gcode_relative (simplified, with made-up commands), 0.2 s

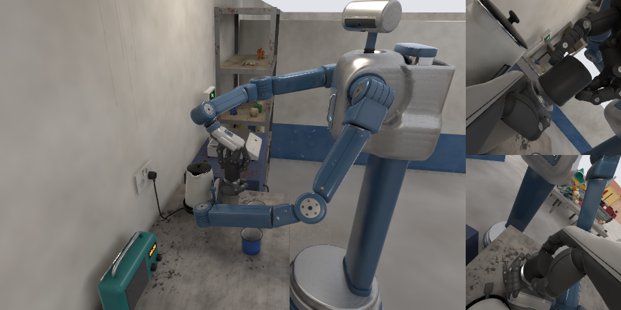R 605 255 253, 0 1 -100, -100 4 0, 61, tips 20 23 177, 34 104 178, 9 107 179, -15 61 79, -32 59 72. L 559 215 144, -82 -57 -2, -57 82 -4, 1, tips 22 -47 170, 29 -74 174, 6 -64 170, -17 -68 169, -39 -119 156. Camera 406 1387 869, 15 -89 -44, -98 -17 0

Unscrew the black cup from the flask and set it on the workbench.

T1 G91 G1 X-0.1 Y-0.4 Z0.7 A-0.2 B0.0 C0.1 S46.6
T2 G91 G1 X0.1 Y-0.5 Z0.0 A0.0 B0.0 C0.0 S0.0
